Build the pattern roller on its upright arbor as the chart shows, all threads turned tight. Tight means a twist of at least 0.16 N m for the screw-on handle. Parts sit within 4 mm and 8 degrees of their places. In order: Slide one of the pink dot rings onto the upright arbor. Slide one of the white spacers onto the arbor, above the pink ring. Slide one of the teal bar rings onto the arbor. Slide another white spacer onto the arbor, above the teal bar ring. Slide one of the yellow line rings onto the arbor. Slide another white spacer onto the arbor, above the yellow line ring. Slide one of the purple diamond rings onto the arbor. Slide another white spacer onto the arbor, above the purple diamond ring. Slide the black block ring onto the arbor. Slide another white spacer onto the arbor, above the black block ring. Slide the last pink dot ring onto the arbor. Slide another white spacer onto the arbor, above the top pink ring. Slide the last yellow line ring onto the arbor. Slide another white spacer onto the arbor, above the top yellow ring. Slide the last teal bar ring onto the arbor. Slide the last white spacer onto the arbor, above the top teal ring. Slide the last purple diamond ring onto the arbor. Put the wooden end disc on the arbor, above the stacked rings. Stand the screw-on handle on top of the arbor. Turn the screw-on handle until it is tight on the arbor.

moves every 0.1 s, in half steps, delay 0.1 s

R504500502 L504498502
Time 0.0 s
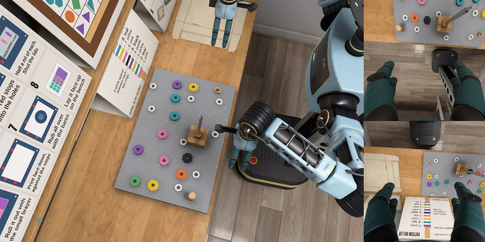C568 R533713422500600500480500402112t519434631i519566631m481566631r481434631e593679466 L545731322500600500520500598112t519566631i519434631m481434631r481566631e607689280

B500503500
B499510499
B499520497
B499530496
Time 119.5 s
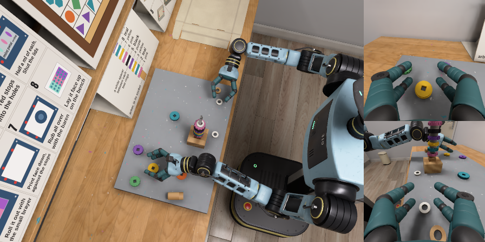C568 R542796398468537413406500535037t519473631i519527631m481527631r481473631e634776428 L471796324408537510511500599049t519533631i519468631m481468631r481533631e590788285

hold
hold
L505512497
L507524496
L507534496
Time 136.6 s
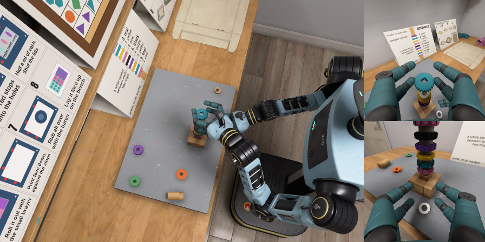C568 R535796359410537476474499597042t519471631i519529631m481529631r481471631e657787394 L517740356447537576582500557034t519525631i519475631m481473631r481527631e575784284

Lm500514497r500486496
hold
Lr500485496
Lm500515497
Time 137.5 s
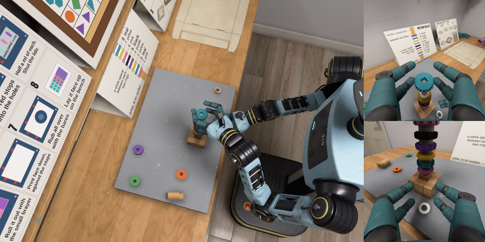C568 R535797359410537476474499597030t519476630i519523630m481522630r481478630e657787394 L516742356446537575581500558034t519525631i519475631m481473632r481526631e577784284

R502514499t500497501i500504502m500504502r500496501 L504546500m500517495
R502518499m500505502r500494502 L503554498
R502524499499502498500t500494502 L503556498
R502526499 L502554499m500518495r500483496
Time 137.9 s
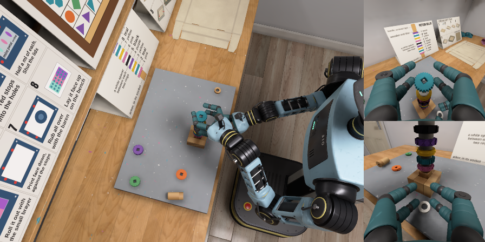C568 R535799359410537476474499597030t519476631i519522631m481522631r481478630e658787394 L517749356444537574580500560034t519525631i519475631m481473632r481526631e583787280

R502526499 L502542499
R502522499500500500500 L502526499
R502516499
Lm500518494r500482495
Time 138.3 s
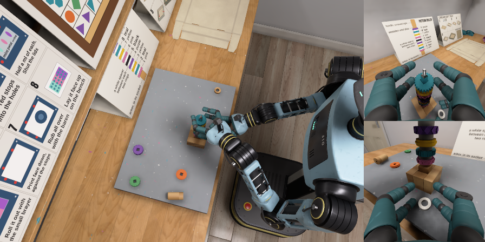C568 R535803359410538477475500597034t519475631i519525631m481524631r481475631e658787393 L517755356444537574580500560034t519525631i519475631m481473632r481526631e586789277

Lm500519494
Rm500501500
hold
Lm500519494r500481495
hold
Rt500505500i500495500m500495500r500505500 Lt500512500i500488500m500507496r500493497
R501502502 L501498502i500487500m500505497r500496497
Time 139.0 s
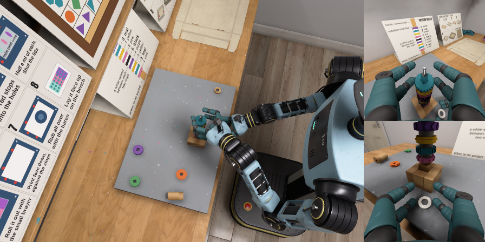C568 R535804359410537476475500597032t519476631i519524631m481525631r481475631e658787393 L517756356444537574580500560038t519527631i519474631m481473631r481527631e586789277

Rt500505500i500495500 Li500489500m500503497r500498498
Ri500496499m500496499r500505499 Lt500504500m500502499r500499499
Rt500508498i500487496m500486496r500516496 L508494490m500500499r500501499
Rt500514495i500479491m500478491r500525491 L522486467m500498500r500502500
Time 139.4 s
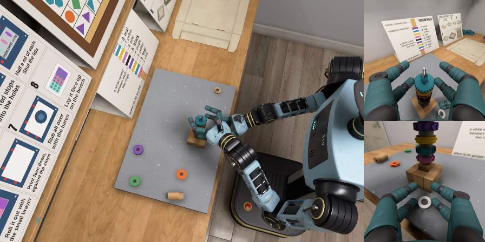C568 R535804359410537476475500597019t519482631i519517630m481519631r481478631e658787394 L517755356444537574580500560058t519537631i519463631m481472629r481528630e586789277

Rt500514494i500480491m500478491r500525490 L525484438m500496501r500504500
Rt500495502i500508503m500502501r500503500 L512490408500502500500m500494501r500505501
R501490502m500503502 L480504395m500493501r500507501
R501470502502498499500m500504502r500504500 L448520396500504500500m500494501r500506501
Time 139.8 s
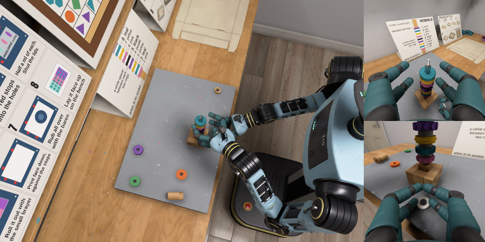C568 R535804359410537476475500597010t519485630i519511629m481518631r481479632e658787394 L519754345445537575580500559058t519537631i519463631m481467630r481533631e589789270

R502438503500492500500r500505499 L420534408500504500500
R500408504501484502500 L401546423500504500500m500497501
R498384508501476502500m500499500r500504499e447492594 L390552439500504500500
R497370514500468500500m500498500 L383558455m500499500
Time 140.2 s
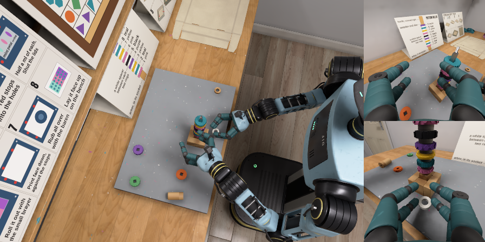C568 R535792360412537471469500595020t519482631i519518631m481521632r481481631e655787400 L505760332447537576582500557058t519537631i519463631m481463631r481537631e586788262

R494364518500460500500m500497499 L381562470500502500500
R495362522500456500500m500496499 L381566486500502500500
R493360528500454500500 L384570503498504501500
R493358530500454500500m500495499 L386572516
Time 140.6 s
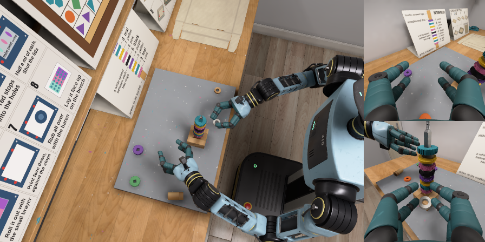C568 R534772363420538453450500586020t519482631i519518631m481521632r481482631e641781420 L486770329449537578584499555058t519537631i519463631m481463631r481537631e577785262

R489358535500456500500 L391574532498502501500
R484358536500462500500m500495499r500503499 L396576545
R476362526499470503500m500494498 L403580555500502500500
R466368507 L410582560
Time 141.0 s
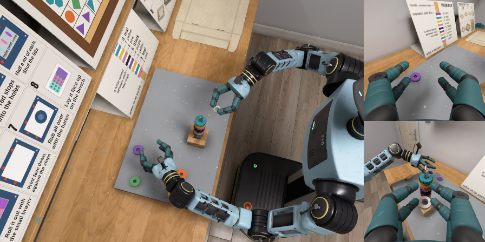C568 R532751368431538438433500574020t519482631i519518631m481520632r481481631e626771433 L469782335451537579585499553058t519537631i519463631m481463631r481537631e567780269

R455398473 L421580555
R443442439498496501500 L435572543498498501500
R438482423m500495498 L454556528
R439508427r500505498 L474534516
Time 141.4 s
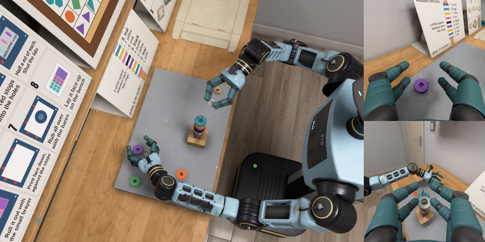C568 R523739362434538435430500571020t519482631i519518631m481519631r481480632e609766431 L457794342451537579585499553058t519537631i519463631m481463631r481537631e558773277

R451514448m500495498
R471512471m500495499
L502500503
Rr500506498
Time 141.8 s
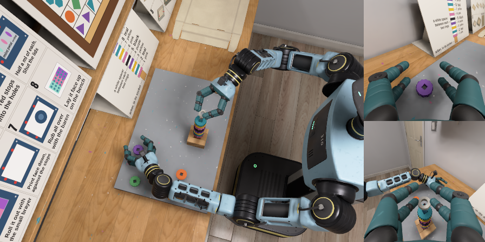C568 R517741355434537435430500571020t519482631i519518631m481519631r481480631e603767426 L455796343451537578585500553058t519537631i519463631m481463631r481537631e557771278

Rm500494499
hold
hold
Rr500506498
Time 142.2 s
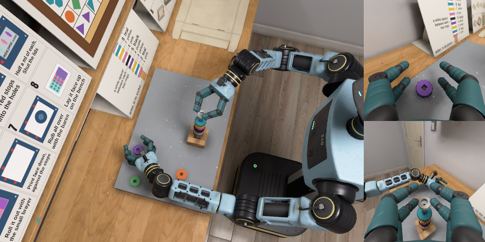C568 R517741355434537435430500571020t519482631i519518631m481519631r481481631e603767426 L455796343451538578584500554058t519537631i519463631m481463631r481537631e556771279

R502504499 L504500500t500498500i500504500m500503500r500497500
R501512497r500507498 L504504500t500490499i500515498m500515498r500485498
R501524497m500493498 L502508499t500497500i500504500m500504500r500496500
R501532497 L502510499t500488498i500517497m500518497r500482497
R502540499 L502510499t500501501i500497501m500497501r500503501
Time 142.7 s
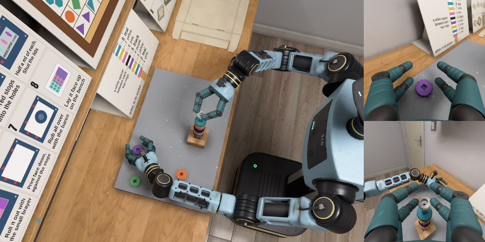C568 R517743355434537435430500571020t519482631i519518631m481519632r481481631e604768425 L455797343451538578584500554044t519531631i519471630m481471631r481529630e556771279

R502544499r500507499 L503510498
R502544499 L503512498t500505501m500492501
R502542499m500493497 L503516498
R502534499r500508498 L503520501i500498500r500502500
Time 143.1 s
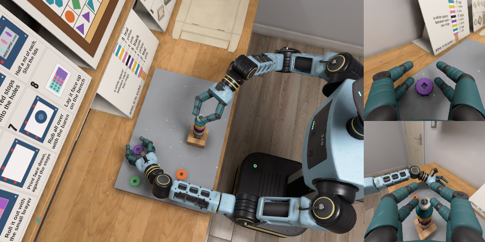C568 R516750355434537435430500571020t519482631i519518631m481519631r481481632e608771425 L455799343451538578584500554046t519532632i519469631m481469631r481531631e556771279

L503524501
Rm500493498 L502522499
R504504500 L502520499
L502514499
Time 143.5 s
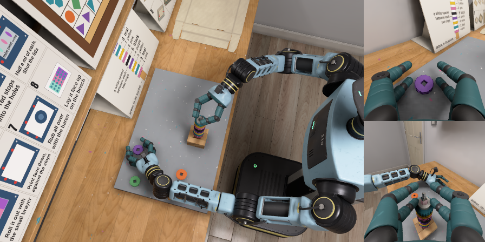C568 R516753355434537435430500571020t519482631i519518631m481519631r481481632e609772425 L455803343451538578585500553048t519532631i519468631m481468631r481532631e556771280

hold
R502500499r500509497
hold
hold
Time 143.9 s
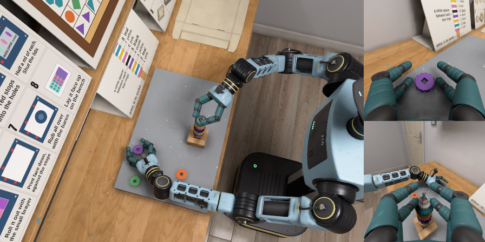C568 R517753355434537435430500571020t519482631i519518631m481519631r481481632e609772425 L455804343450537578584500554048t519532631i519468631m481468631r481532631e556770280

Rt500492500i500508500m500501499r500500498 L504500500t500495500i500505500m500505500r500495500
R499500498m500502499r500499498
Rm500503499r500498498 Lt500495500i500505500r500495500
R503498501m500503500r500497499 L503500498t500496500i500504500m500505500r500495500
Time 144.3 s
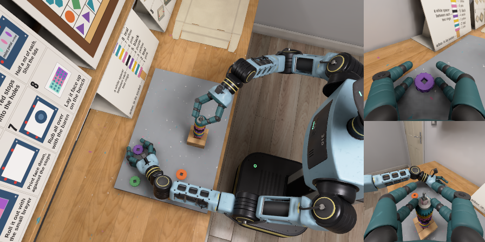C568 R516753355434537435430500571033t519475631i519524631m481521630r481480630e609772425 L456804343450537578584500554041t519528631i519472631m481470631r481529631e556771280

R520490518m500504500r500496499 Lt500498500i500502500m500502500r500498500
R539486540500502500500m500504500r500496500 L503496498t500494498i500508498m500509498r500492498
R556496569500506500500m500503501r500496501 L504478500t500491497i500513496m500515496r500486496
R563516591500512500500m500502501r500497502 L507454500t500501500i500500501m500505500r500497500
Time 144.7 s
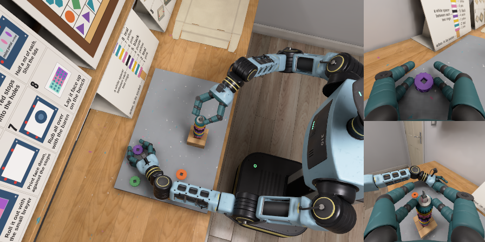C568 R519752358433537435430500572036t519474631i519526631m481524630r481476629e614771429 L456804343451538578585500553031t519523631i519477631m481471631r481526631e556771280

R561542603500516500500 L517418504501502502500t500504501i500496501m500505500r500498500
R556560606502518499500 L529392505
R549574606503520501500 L543374509500504500500m500506500
R543582605503522501500 L552368512500506500500r500496499
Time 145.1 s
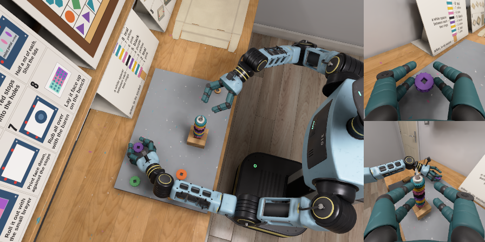C568 R528758374428537441436501577036t519474631i519526631m481526631r481474631e634769436 L458792344451537579585500553033t519525631i519476631m481472631r481528632e559774277

R541588604503524501500 L559366513500506500500m500506499r500495499
R538594603502524499500 L565368514500508500500m500507499
R536596600502524499500 L570370515501508502500r500494499
R533600599502522499500 L576372517501508502500r500493499
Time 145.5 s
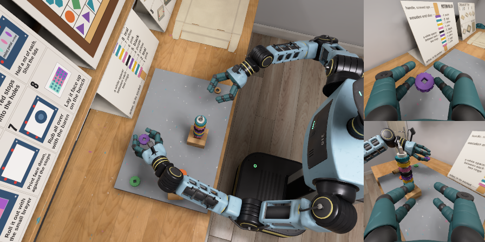C568 R534772390422537450446500584036t519474631i519526631m481526631r481474631e652764437 L467772346453538580586500551034t519525631i519475631m481473632r481528632e560775274

R531602596502522499500 L582376518502508499500m500507498
R528602591502520499500 L589380518502508499500r500492498
R525594579 L596386518500508500500m500508498
R522582562500510500500 L604394520500508500500r500491498
